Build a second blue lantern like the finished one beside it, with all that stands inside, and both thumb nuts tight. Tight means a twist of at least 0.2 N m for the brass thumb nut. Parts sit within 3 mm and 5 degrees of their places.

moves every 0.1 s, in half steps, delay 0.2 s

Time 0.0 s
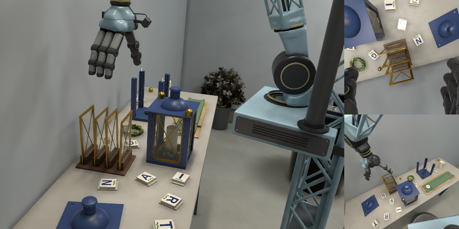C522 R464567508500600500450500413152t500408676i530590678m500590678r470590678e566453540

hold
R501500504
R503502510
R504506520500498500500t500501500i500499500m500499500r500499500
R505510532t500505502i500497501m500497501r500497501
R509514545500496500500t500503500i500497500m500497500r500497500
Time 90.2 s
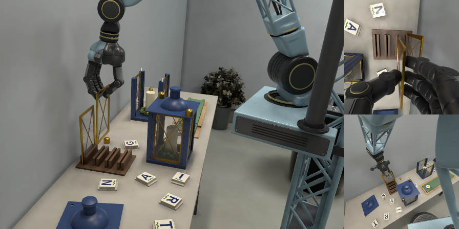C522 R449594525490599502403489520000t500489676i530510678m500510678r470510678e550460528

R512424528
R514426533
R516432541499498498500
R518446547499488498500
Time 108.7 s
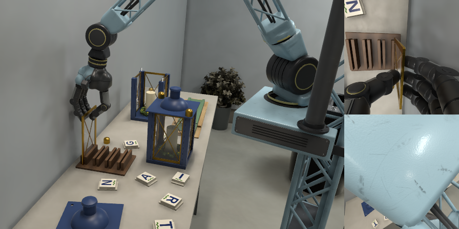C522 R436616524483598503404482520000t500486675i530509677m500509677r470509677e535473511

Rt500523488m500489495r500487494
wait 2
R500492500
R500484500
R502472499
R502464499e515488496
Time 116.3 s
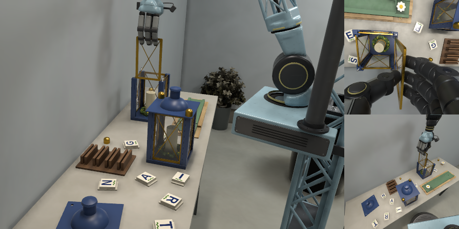C522 R480567619497599486482486403000t500487675i530509677m500509677r470508678e561456555

R502506499
R502508499
R502512499
R500516500
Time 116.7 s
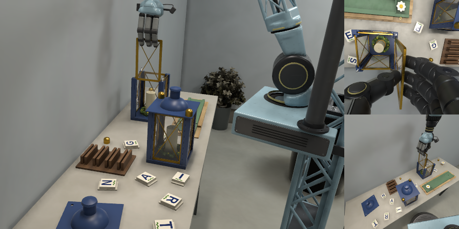C522 R480568619497599486482486403000t500487675i530509677m500509677r470508678e561457555

R500514500
R500512500
hold
hold
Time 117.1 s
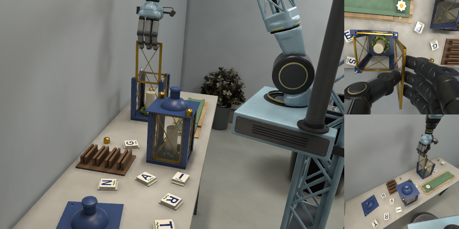C522 R480572619497599486482486403000t500487675i530509677m500509677r470508678e560457556

hold
R500506500
R500514500
R501528502
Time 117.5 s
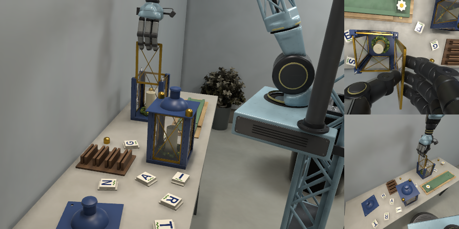C522 R480572619497599486482486403000t500487675i530509677m500509677r470508678e559457556

R501538502
R500548500i500488494m500488494
R500554500
R501558498e474514505
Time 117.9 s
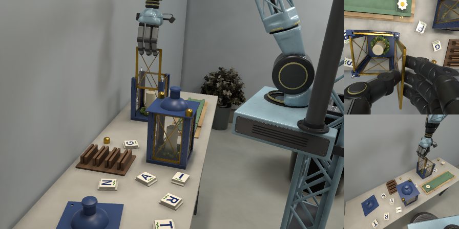C522 R480579619498599486482486403000t500487675i530509677m500509677r470508678e557458557

R501560498
R501560498
R500558500
R502556501
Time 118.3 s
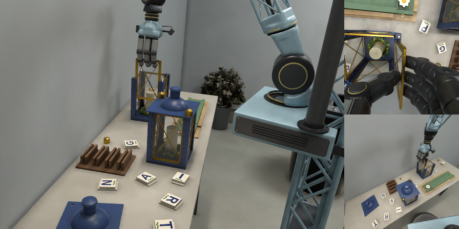C522 R480592618498599486482486403000t500487675i530509677m500509677r470508678e552462559

R502556501
R500552500
R500548500e475516507
R500534500
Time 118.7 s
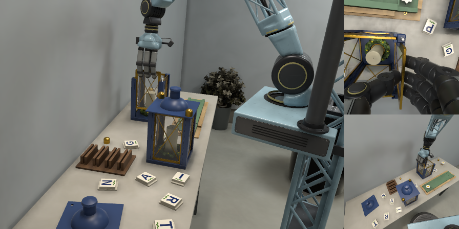C522 R481605619498599486482486403000t500487675i530509677m500509677r470508678e547465562

R501522498
R500514500
R500510500
R500510500
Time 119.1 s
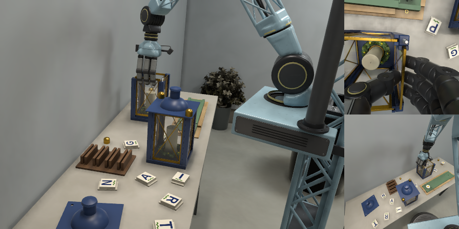C522 R481612619497599486482486403000t500487675i530509677m500509677r470508678e542468564

R500508500
R500504500
hold
hold
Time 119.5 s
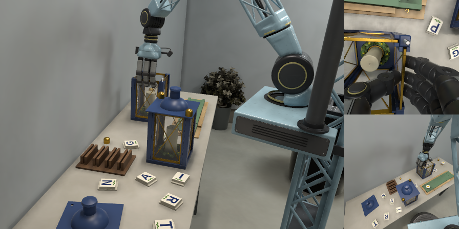C522 R480614619497599486482486403000t500487675i530509677m500509677r470508678e541469565

R501500502t500517492i500491496m500491496r500490496
Rt500506498i500497499m500497499r500497499
Rt500499500i500501500m500501500r500501500
hold
Rt500499500m500501500r500501500
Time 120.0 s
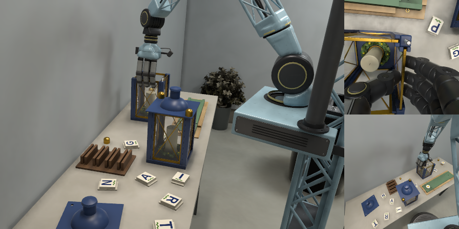C522 R480614619497599486482486403000t500487675i530510677m500509677r470509678e541469565

Ri500501500
Rt500497500i500503500m500503500r500503500
Rt500494500i500507500m500507500r500508500
Rt500492500i500507500m500507500r500508500
Rt500495500
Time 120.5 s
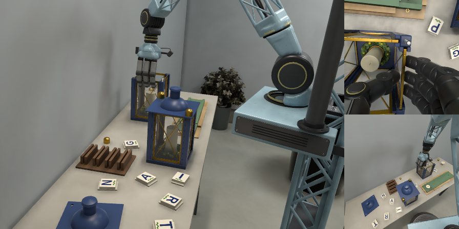C522 R480614619497599486482486403003t500485675i530512678m500511678r470511678e541469565

Rt500498500
hold
hold
hold
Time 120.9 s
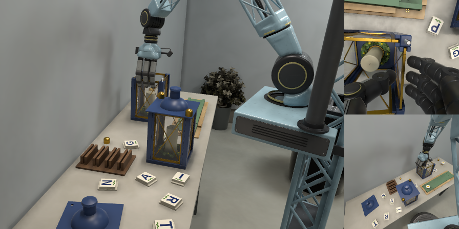C522 R480614619497599486482486403016t500479675i530518678m500518678r470518678e541469565

R500494500
R501486502t500501501
R503472503
R503462503
R499454498
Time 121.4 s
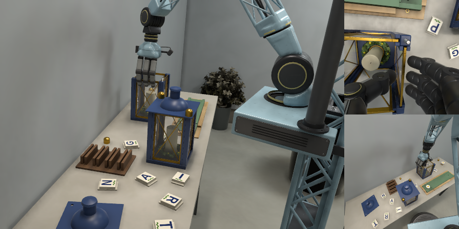C522 R480612619497599486482486403016t500479676i530519678m500518678r470519678e542469564

R497450490t500499500m500501501
R495444476e525478470
R492442459i500501501m500502501r500501500
R487464435502498499500t500499500m500501500
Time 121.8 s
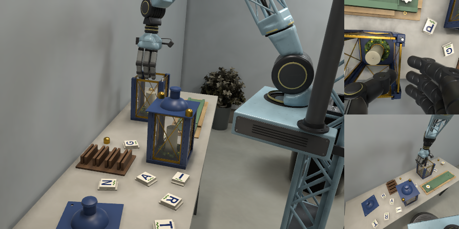C522 R480602618497599486482486403016t500479676i530519678m500519678r470519678e547465562

R485488419504496499500
R482500411504494499500t500498500i500502500m500502500r500502500
R484502409t500499500i500501500m500501500r500501500
R484502409502496499500t500497500i500503500m500503500r500503500
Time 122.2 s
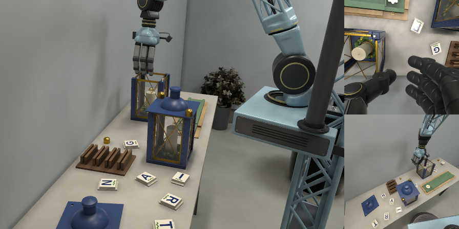C522 R478596603498599488484488402018t500478676i530520679m500520678r470519678e552460554

R484502409502496499500t500499500i500501500m500500499r500501500e509492458
R482502409502496499500t500497500i500503500m500503500r500503500
R482500409502496499500t500499500i500500499m500501500r500501500
R484500411504496499500t500497500i500503500m500504500r500503500
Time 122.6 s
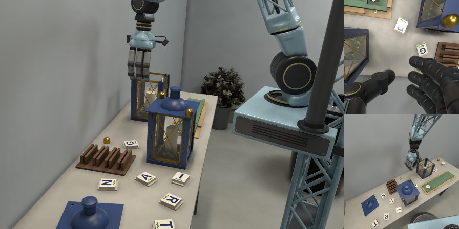C522 R474596584498599490486490401022t500476676i530522679m500521678r470522678e555458545

R486500410502496499500t500499500i500501500m500501500r500501500
R486502408502496499500t500497500i500504500m500503500r500503500
R484502411502496499500t500499500i500501500m500501500r500501500
R484502411502496501500t500496500i500504500m500503500r500504500e502498464
